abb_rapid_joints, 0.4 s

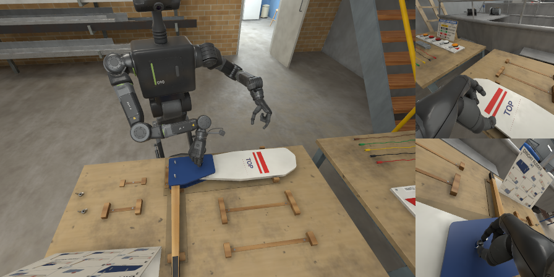R joints 42 -4 -80 87 6 -114 111, 369 69 75, 0 0 -100, 79 -61 0, 5, tips 14 32 124, 16 61 125, 7 44 67, -10 41 60, -22 40 54. L joints -41 43 40 132 51 -55 60, 327 412 214, 37 -46 -81, -77 -64 1, 32, tips 15 -14 124, 15 -79 125, 6 -44 75, -10 -41 66, -21 -39 60. Torso joints 365. Base. Camera 968 -92 863, -68 23 -70, 32 95 0
T_ROB_R: MoveAbsJ [41.9,-4.0,-80.0,87.3,6.2,-114.3,111.4], vmax, fine, tool0;
T_ROB_R: g_MoveTo 5.2;
T_ROB_R: Set_thumb [14.2,32.4,123.5];
T_ROB_R: Set_index [16.2,61.5,124.8];
T_ROB_R: Set_middle [6.7,43.7,67.3];
T_ROB_R: Set_ring [-9.8,41.1,59.6];
T_ROB_R: Set_little [-21.6,40.3,54.0];
T_ROB_L: MoveAbsJ [-40.7,43.1,40.3,131.8,50.6,-55.3,59.6], vmax, fine, tool0;
T_ROB_L: g_MoveTo 32.4;
T_ROB_L: Set_thumb [15.1,-14.1,124.4];
T_ROB_L: Set_index [15.1,-79.4,125.5];
T_ROB_L: Set_middle [6.2,-43.6,74.5];
T_ROB_L: Set_ring [-9.9,-40.7,66.3];
T_ROB_L: Set_little [-21.3,-39.1,59.6];
Set_torso [364.9];
Set_base [0.0,0.0,0.0];

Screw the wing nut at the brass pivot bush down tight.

T_ROB_R: MoveAbsJ [56.5,-8.9,-93.3,77.0,35.5,-115.9,142.8], vmax, fine, tool0;
T_ROB_R: g_MoveTo 5.8;
T_ROB_R: Set_thumb [15.4,31.6,123.5];
T_ROB_R: Set_index [15.2,61.5,124.8];
T_ROB_R: Set_middle [6.7,43.7,70.7];
T_ROB_R: Set_ring [-9.8,41.0,62.4];
T_ROB_R: Set_little [-20.8,39.3,56.6];
T_ROB_L: MoveAbsJ [-40.8,43.1,40.3,131.8,50.7,-55.3,59.5], vmax, fine, tool0;
T_ROB_L: g_MoveTo 32.1;
T_ROB_L: Set_thumb [15.6,-14.2,124.5];
T_ROB_L: Set_index [15.1,-79.3,125.5];
T_ROB_L: Set_middle [6.2,-43.6,74.8];
T_ROB_L: Set_ring [-10.0,-40.7,66.4];
T_ROB_L: Set_little [-20.7,-39.1,59.5];
Set_base [-0.1,0.1,0.0];
